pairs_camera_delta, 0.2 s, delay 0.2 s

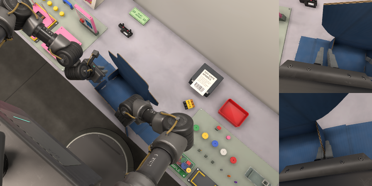R 5 87 1224, 29 -3 96, 69 70 -19, 2. L -173 -109 1188, 38 -11 92, 68 71 -20, 14. Base. Camera 1222, -1 -26 -97

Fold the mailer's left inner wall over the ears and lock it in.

R: position x=+2 y=+4 z=+9 rotation rx=-0.6 ry=-0.3 rz=+1.3 grip=-1 | L: position x=-64 y=-55 z=+31 rotation rx=-9.3 ry=-10.1 rz=+2.8 | base forward=+0 left=+0 turn_left=+0.0
